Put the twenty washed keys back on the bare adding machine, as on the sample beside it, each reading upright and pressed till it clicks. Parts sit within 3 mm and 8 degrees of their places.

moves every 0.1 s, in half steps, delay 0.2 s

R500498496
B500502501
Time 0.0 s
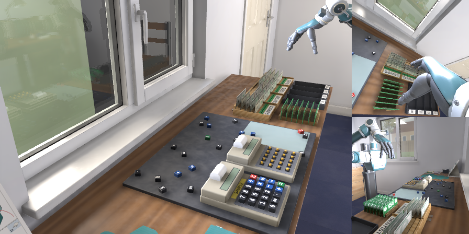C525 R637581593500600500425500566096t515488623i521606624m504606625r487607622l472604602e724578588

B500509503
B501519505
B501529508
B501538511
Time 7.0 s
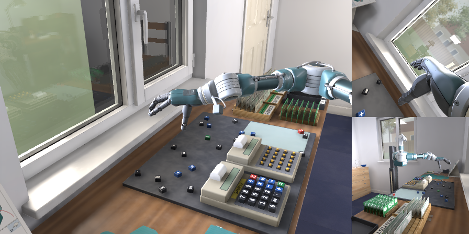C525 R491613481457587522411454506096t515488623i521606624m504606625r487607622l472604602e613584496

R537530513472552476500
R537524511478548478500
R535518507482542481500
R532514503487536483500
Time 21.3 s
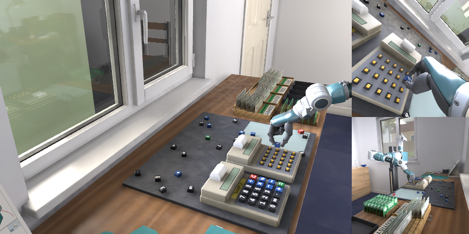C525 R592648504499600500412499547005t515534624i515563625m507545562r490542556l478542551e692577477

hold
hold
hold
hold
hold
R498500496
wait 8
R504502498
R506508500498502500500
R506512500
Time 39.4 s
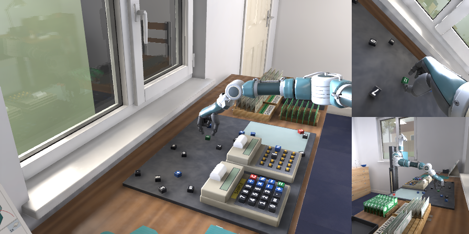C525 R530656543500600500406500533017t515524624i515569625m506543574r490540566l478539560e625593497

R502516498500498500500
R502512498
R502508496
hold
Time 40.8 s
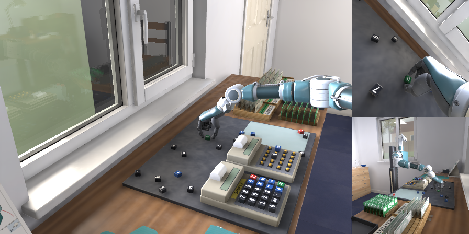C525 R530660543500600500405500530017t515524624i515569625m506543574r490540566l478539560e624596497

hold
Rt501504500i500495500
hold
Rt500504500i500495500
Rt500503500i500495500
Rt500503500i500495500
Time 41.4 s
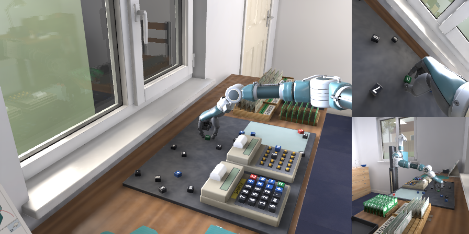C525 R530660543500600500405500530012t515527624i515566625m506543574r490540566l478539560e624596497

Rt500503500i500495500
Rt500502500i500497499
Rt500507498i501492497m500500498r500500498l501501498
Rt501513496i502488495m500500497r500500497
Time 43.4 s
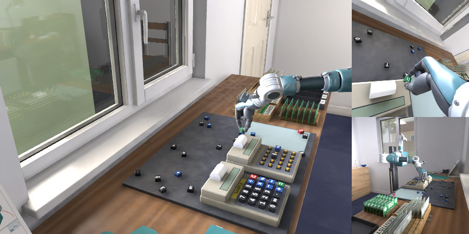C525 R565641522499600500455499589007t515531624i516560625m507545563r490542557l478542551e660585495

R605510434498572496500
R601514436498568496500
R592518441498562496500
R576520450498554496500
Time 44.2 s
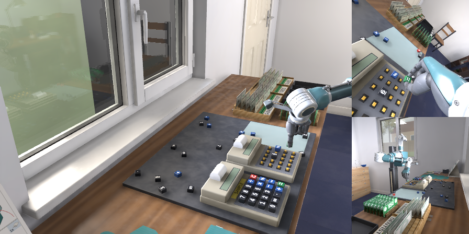C525 R602645499499600500541500591007t515531624i516560625m507545563r490543556l478542551e672583490

hold
hold
hold
hold
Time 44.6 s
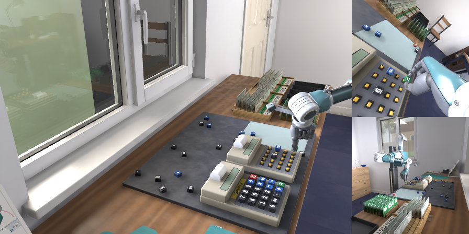C525 R605648497500600499548501588007t515531624i516560625m507545563r490543556l478542551e672583490

hold
hold
hold
hold
hold
R500500498
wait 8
R502504498502502502500
R502508498504502504500
R502512498
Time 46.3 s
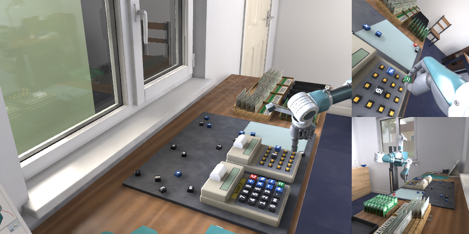C525 R605648497499600499548501588007t515531624i516560625m507545563r490543556l478542551e672583490

R500512498
R500510498
R500506498
hold
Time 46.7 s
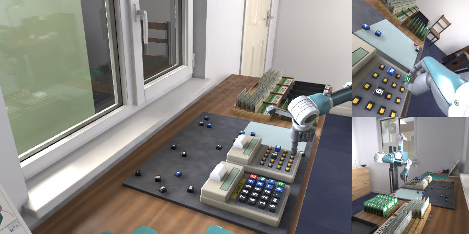C525 R605651497498600501549500587007t515531624i516560625m507545563r490543556l478542551e672583490

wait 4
Rt501507498i501493498
Rt500499500i500499500
Ri500501500
Rt500499500i500502500
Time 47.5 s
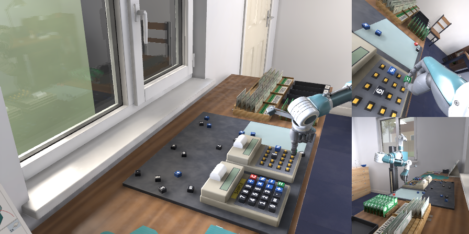C525 R605651497498600501549500587008t515530624i515561625m507545563r490543556l478542551e672583490

Rt500499500i500502500
Rt500497500i500503500
Rt500495500i500506500m500499504r500500503l500498502
Rt500496500r500499504l501498503
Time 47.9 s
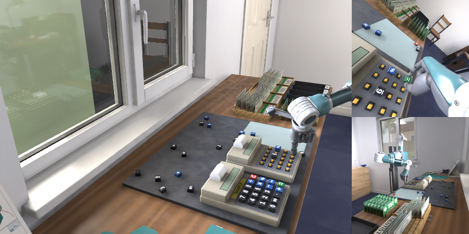C525 R605651497498600501549500587010t515528624i515563626m507545563r490543556l478542551e672583490

Rt500498500m500498507r500498507l501498505
Rm499500506l500500504
R500492498m499500506r500500503l500500502
R500482498m500501503r500500502l500500502
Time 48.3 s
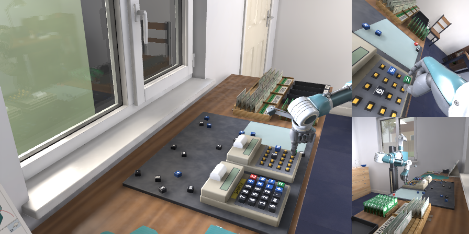C525 R605651497498600501549500587017t515524624i515569626m507543568r490541560l479540554e672583490

R498474502500496500500m500500502r500500502
R493474509500486500500l500500502
R482478523500472500500m500500501r500500502
R469484543500456500500l501500501
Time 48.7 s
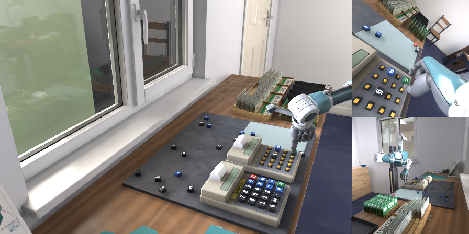C525 R605648498498600501548500588017t515524624i516569626m506543573r490541564l478539558e673583490

R455492564500444500500
R444500581502438500500
R437504591502438500500
R435506593502440500500
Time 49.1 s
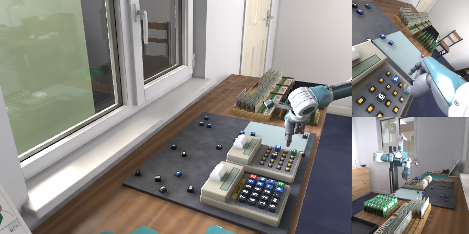C525 R599645506499600500521501598017t515524624i516569626m506543574r490541566l479539559e676581488

R435510593500440502500
R435512593500440502500
R435514593502438502500
R435518591502436500500
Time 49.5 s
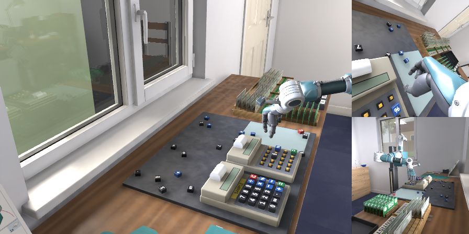C525 R584647528499600499473501596017t515524624i516569626m506543574r490541566l479539559e671583491

R442520583502438500500
R453520566502444502500
R467520545502456504500
R480522526502470502500
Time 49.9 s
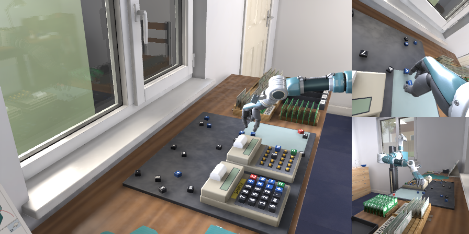C525 R573650544501600499439501579017t515524624i516569626m506543574r490541566l479539559e664586494

R491518513502484502500e482500505
Re490498503
hold
R502500496500500500500
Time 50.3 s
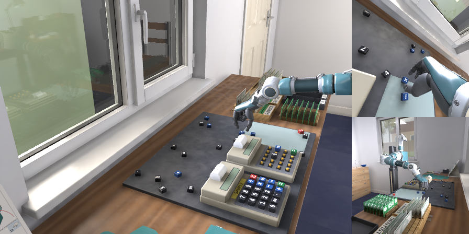C525 R568655551500600500422500563017t515524624i516569626m506543574r490541566l479539559e657588496

hold
hold
hold
R500504496500498500500
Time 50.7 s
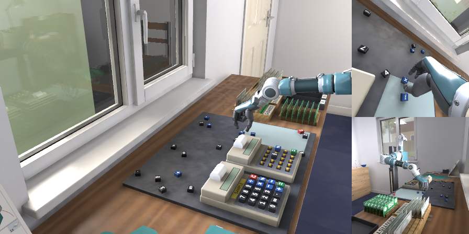C525 R568655551499600500422499562017t515524624i516569626m506543574r490541566l479539559e657588496

R502510494500496498500
R502516494
R500518496
R500514498
R502508498
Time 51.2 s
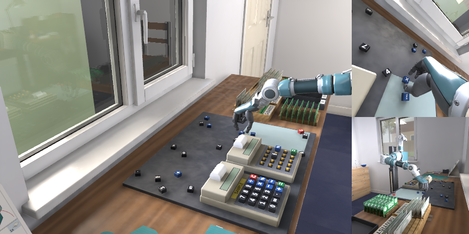C525 R568657551500600500421500561017t515524624i516569626m506543574r490541566l479539559e657588496

R502502498
hold
hold
hold
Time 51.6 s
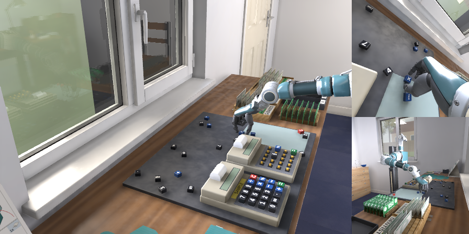C525 R568660551500600500421500561017t515524624i516569626m506543574r490541566l479539559e656589496

hold
Rt500505500i500494500
hold
Ri500494500
Rt500504500i500494500
Rt500504500i500494500
Rt500499500i500497499
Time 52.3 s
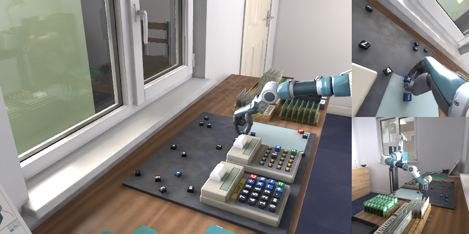C525 R568660551500600500421500561010t515529624i516563626m506543574r490541566l479539559e656589496

Rt500505499i501493498r500500499
Rt501511497i502489496m500500497r500500497l500500498
Rt501516495i502487495
Rt502515495m500500497r500500497l501500497
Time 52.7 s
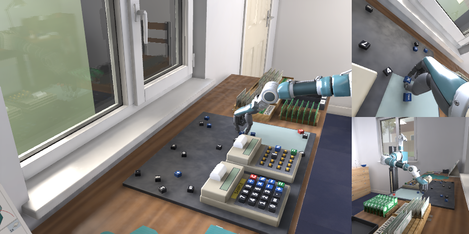C525 R568660551500600500421500561009t515528625i516560626m506544574r490541566l479539559e656589496

R500496496t501516495i502486495m500500497r500500497
R500490496m500500497r500500497l501501498
R502476494t501514496m500500497r500500497l500500498
R505464490
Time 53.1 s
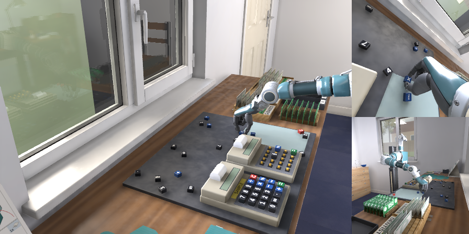C525 R568660551500600500421500561006t515530624i516560625m506544570r490541562l479539556e656589496

R510452473500498500500t502514496m500500497r500500497l500500498
R518442448500496500500
R528440424500494502500
R537450407500492500500m500500497r500501498l500501498
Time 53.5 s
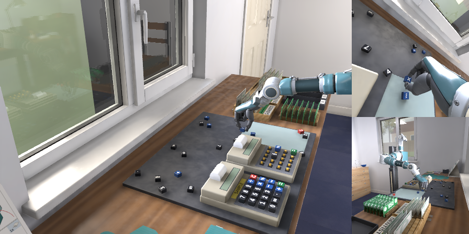C525 R569653549500600500420500560007t515530624i516560625m507544567r490540559l479540554e659587495

R540462397500490500500
R540474391498490500500
R541484386498490500500m500501499r499501499l500501499
R543494386498490498500
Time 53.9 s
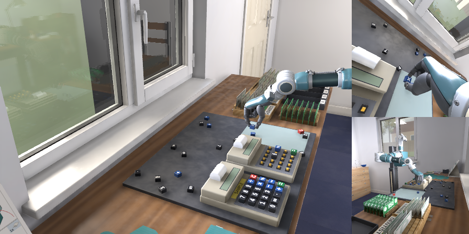C525 R575643532500600501417499556007t515530624i516560625m507544564r490541557l479541551e673582490

R542504392498490498500e551484464
R537514405498492500500e542490467
R526520424498492500500
R520528446
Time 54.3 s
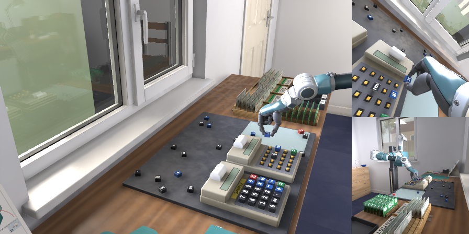C525 R585642507500600501413500550007t515530624i516560625m507545563r490542556l478542551e688577480

R511526467
R505520486
R502510494500498500500
R500504498
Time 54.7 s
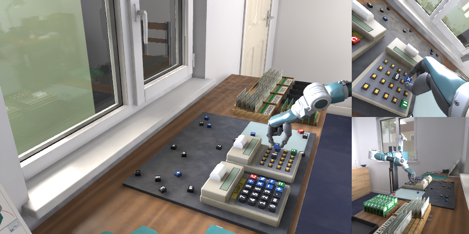C525 R589646498500600500412500548007t515530624i516560625m507545563r490542556l478542551e690576478

hold
hold
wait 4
R498504498500504500500
R496508500498508502500
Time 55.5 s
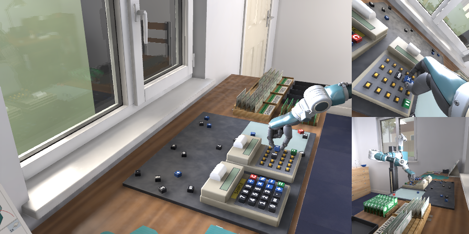C525 R589648498500600500412500547007t515530624i516560625m507545563r490542556l478542551e690576479

R498514498
R500514498500502500500
R500510498
R500506498
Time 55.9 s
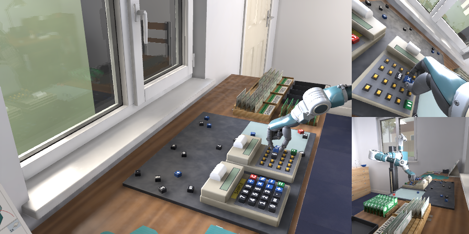C525 R588650498499600499413500550007t515530624i516560625m507545563r490542556l478542551e689576479

hold
hold
hold
hold
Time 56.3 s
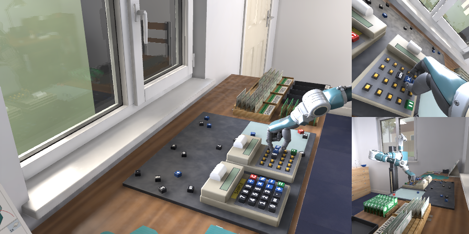C525 R588651498499600499413500550007t515530624i516560625m507545563r490542556l478542551e688576480

hold
Rt501508498i501493498
Rt501500500i500499500
Rt500499500i500501500
Rt500498500i500501500
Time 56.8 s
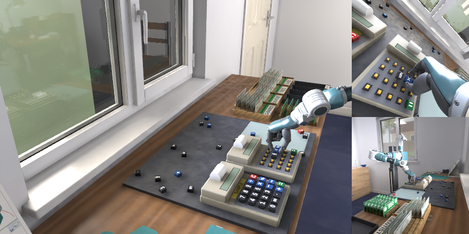C525 R588651498499600499413500550008t515530624i515561625m507545563r490542556l478542551e688576480

Rt500498500i500502500
Rt500497500i500502500
Rt500495500i500507500m500499504r500500503l500499503
Rt500497500r500499504
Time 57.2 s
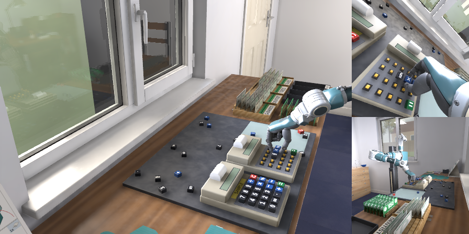C525 R588651498499600499413500550011t515528624i515563626m507545563r490542556l478542551e688576480

Rm500499508r500498507l501498506
Rm500499507l500499503
R500494498m499500506r500500504
R500484498m499500502r500500502l500500502
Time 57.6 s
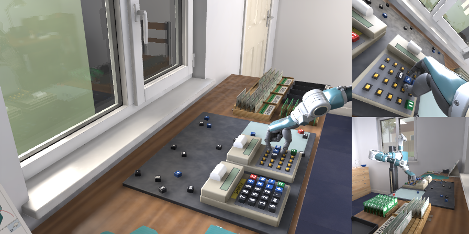C525 R588651498499600499413500550017t515524624i515569626m507543569r490540562l478540555e688576480

R498470504m500500502r500500502
R495462516500498500500r500500502
R491464543500494500500l501500502
R486472575500488500500
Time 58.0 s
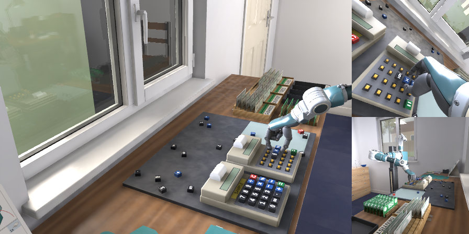C525 R588648498499600499413500550017t515524624i516570626m506543573r490540565l478540557e689576479

R482484602502484500500
R479498618502482500500
R478512624502482500500
R478524624502482500500l500499500
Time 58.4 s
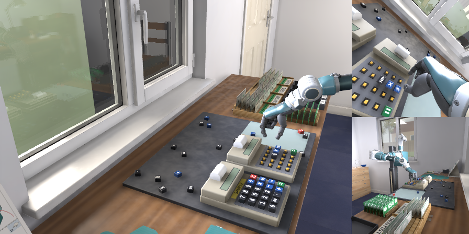C525 R586642512500600499410500543017t515524624i516570626m507543574r490540566l479540559e686577482

R479532614502482500500
R483542596502486500500
R489544567502490502500
R497540538502494500500
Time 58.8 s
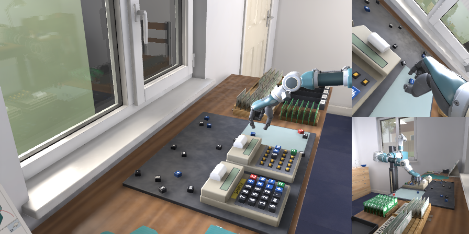C525 R580648540500600499405500530017t515524624i516570626m507543574r490540566l478539559e669583492

R501526516
R500512502
R500502498502500500500
hold
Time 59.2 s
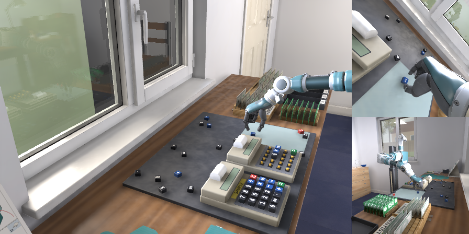C525 R579655548500600499404500527017t515524624i516570626m507543574r490540566l478539559e664586493

hold
hold
R500504496502500502500
R502510494
R502516496
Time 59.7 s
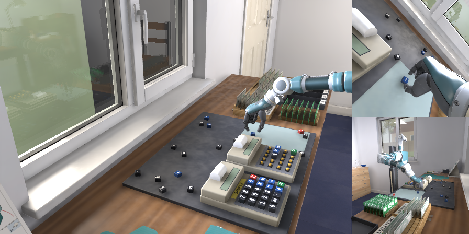C525 R579656548500600500404499527017t515524624i516570626m507543574r490540566l478539559e664586493

R500516498
R500512496
R502506496
R502502496
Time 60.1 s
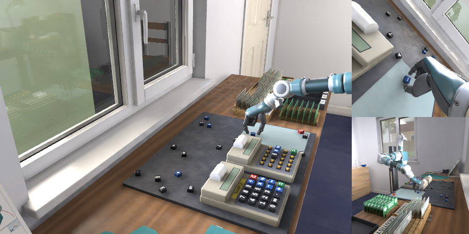C525 R579659548499600501404499526017t515524624i516570626m507543574r490540566l478539559e664586494

hold
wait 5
R500496496
hold
hold
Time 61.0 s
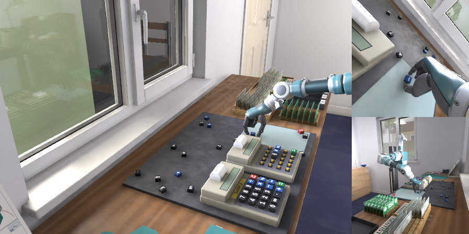C525 R579660548499600501404499526017t515524624i516570626m507543574r490540566l478539559e664586494

hold
Rt500504500i499494499
hold
Rt500504500i500494500
Rt500504500i500496500
Ri500496500
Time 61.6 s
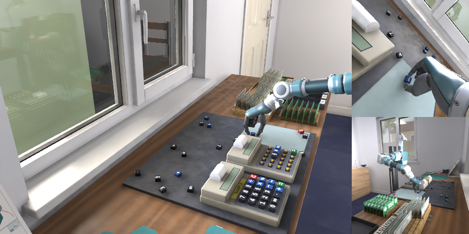C525 R579660548499600501404499527011t515528624i515564625m507543574r490540566l478539559e664586494

Rt500504500i501495500
Rt500502499i500497499
Rt501507498i501492497m500501498r500500498l501501499
R500498498t501512496i502488495m500500497r500500497l501500497
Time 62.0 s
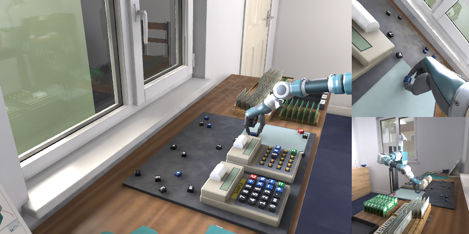C525 R579660548499600501404499527008t515530624i515562626m507543574r490540566l478539559e664586494

Rt501514496i502488496m500500497l501500497
R500494498i502488496m500500497r500500497l501500497
R500488496m500500497r500500497
R501480492500494500500t502513496m500500497l500500498
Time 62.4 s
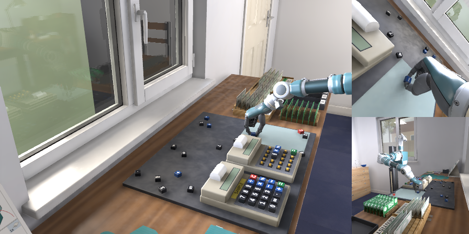C525 R579660548499600501404499527006t515530624i516560625m507543571r490540563l479539557e664586494

R505472486500484500500m500500497r500500497l500500498
R512468471500470500500
R520468452500454500500m500500497r500501497l500501498
R529470432500442500500
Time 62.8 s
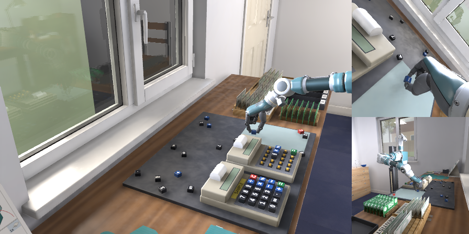C525 R579656546499600501402499519006t515531624i516560625m507544568r490540560l479539554e665586493

R534470415500436500500m500500497r500501498l500501498
R539470403498432500500
R542472396498430500500
R542478394498430500500m500501499r500501499l500501499
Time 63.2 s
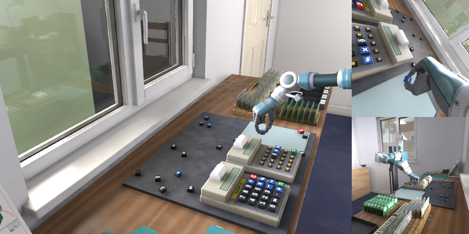C525 R586649530499600501404499473006t515531624i516560625m507544564r490541557l478541552e672582490

R540482397500430500500e525494488
R537488407500434500500e515500493
R530494425498440498500r499502499e506502498
R522500444498450498500e496502502
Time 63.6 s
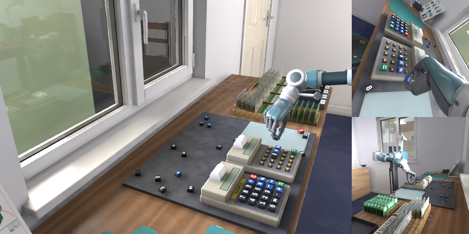C525 R595645510498600501428499431007t515531624i516560625m507545563r490542556l478541551e678580487

R515508463498460498500e492504507
R510512475500474500500e492506505
R505512488500486500500
R502508494
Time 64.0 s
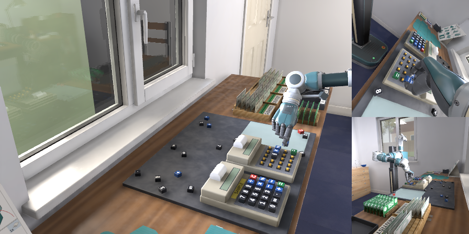C525 R598646502499600500449499414007t515531624i516560625m507545563r490543556l478542551e678580487

hold
hold
hold
hold
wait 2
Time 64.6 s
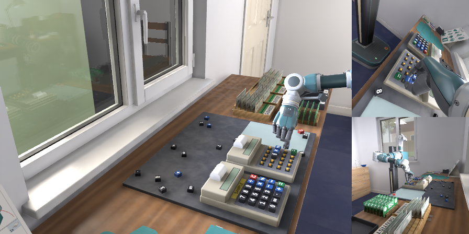C525 R598648501499600500453499412007t515531624i516560625m507545563r490543556l478542551e677581488

hold
R502504496
R502510496502502500500
R502514496
R502514496
R500512496
R500508498
